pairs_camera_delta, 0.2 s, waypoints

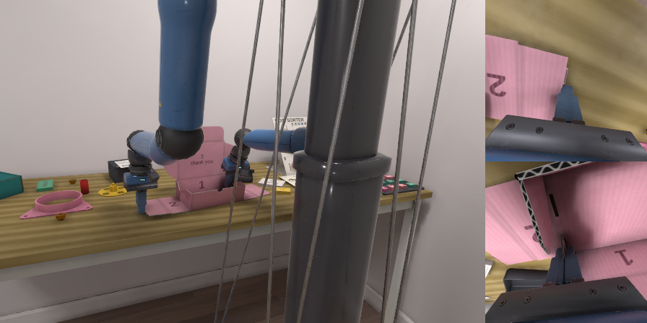R -55 91 1143, -28 78 56, -85 7 -52, 6. L -334 156 927, -7 97 23, -83 7 -55, 0. Base. Camera 1194, 3 -97 -25

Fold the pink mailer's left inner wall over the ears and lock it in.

R: position x=-1 y=+1 z=-1 rotation rx=+0.0 ry=-0.4 rz=+0.3 grip=-6 | L: position x=+8 y=-33 z=-3 rotation rx=+0.2 ry=+0.1 rz=-0.1 grip=+1 | base forward=+0 left=+0 turn_left=+0.0
